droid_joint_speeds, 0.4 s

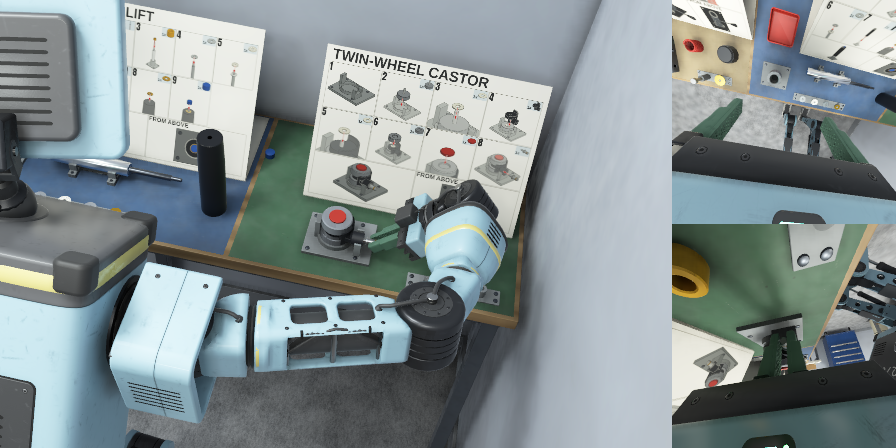R joints 130 79 -108 75 -41 83 -101, 479 -478 40, 1 70 -72, -100 1 -1, 9. L joints 161 42 -96 87 -63 109 -132, 513 261 317, 0 0 -100, 0 -100 0, 110. Torso joints 279. Base. Camera -435 -490 1175, 64 6 -77, 19 -98 8

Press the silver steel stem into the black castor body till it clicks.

[-0.01, 0.01, 0.03, 0.18, -0.01, -0.12, 0.13, 1.00, 0.00, 0.01, 0.00, 0.00, 0.00, 0.00, -0.01, 0.00, 0.000, 0.000, -0.001, -0.002]
